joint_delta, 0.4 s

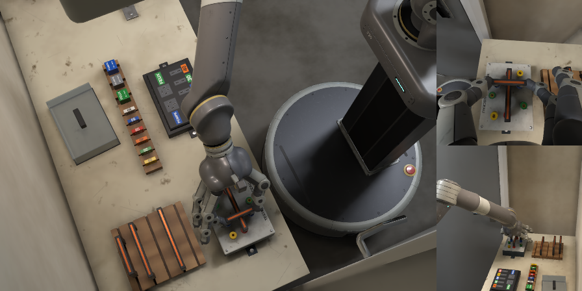R joints 48 73 57 112 -44 31 10, 549 159 91, 2 64 -77, 100 -2 1, 64, tips 0 -45 175, 30 95 177, 0 42 178, -30 94 176. Torso joints 939. Camera 691 348 1256, -13 -29 -95, -91 41 0

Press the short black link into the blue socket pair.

R500498503499502507498485t500546484i500500500m500434466r500500500
